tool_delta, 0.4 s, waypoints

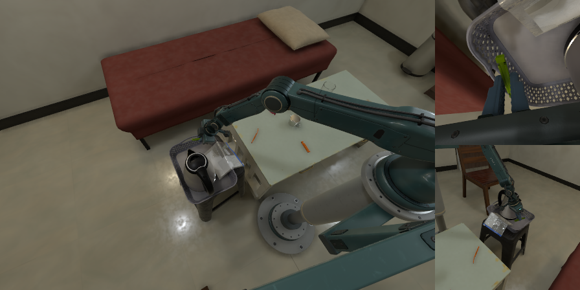R -85 795 475, -40 90 17, 11 23 -97, 10. Camera 947, 0 88 48, 100 0 0

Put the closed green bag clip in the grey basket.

R516511541500500500490
